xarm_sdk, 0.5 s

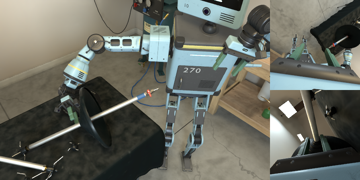R 424 -642 120, 89 45 -6, -19 26 -95, 36. L 409 -8 459, 0 -30 -96, 0 -96 30, 70. Camera 1095 -303 959, -73 -5 -68, -7 100 1
right.set_servo_cartesian([424.1, -642.0, 119.7, -93.5, 18.7, -64.5])
right.set_gripper_position(276)
left.set_servo_cartesian([409.1, -8.0, 458.6, 162.8, -0.1, -0.1])
left.set_gripper_position(540)

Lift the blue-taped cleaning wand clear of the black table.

right.set_servo_cartesian([462.8, -616.8, 114.3, -93.5, 18.7, -64.5])
right.set_gripper_position(274)
left.set_servo_cartesian([409.2, -8.0, 458.6, 162.8, -0.1, -0.1])
